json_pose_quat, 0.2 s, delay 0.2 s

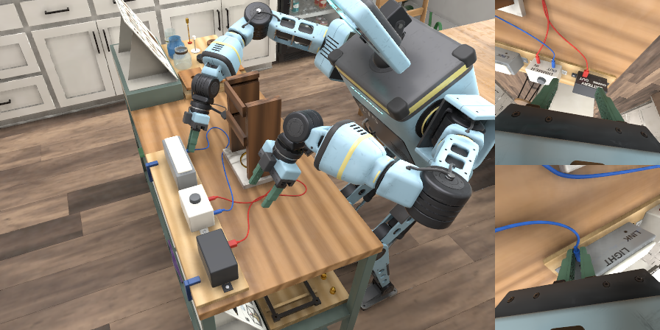R 675 -224 43, 44 35 -83, 1 92 39, 11. L 595 168 173, 47 -7 -88, 0 100 -8, 70. Base. Camera 880 822 906, -27 -69 -67, -93 38 -2
{"right": {"position": [0.675, -0.224, 0.043], "rotation": [0.218, 0.048, 0.955, 0.194], "gripper": 0.011}, "left": {"position": [0.595, 0.168, 0.173], "rotation": [0.241, -0.010, 0.970, -0.040], "gripper": 0.070}, "base": [0.000, 0.000, 0.000]}

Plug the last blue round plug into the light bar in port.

{"right": {"position": [0.673, -0.224, 0.045], "rotation": [0.217, 0.045, 0.955, 0.195], "gripper": 0.025}, "left": {"position": [0.595, 0.168, 0.174]}}
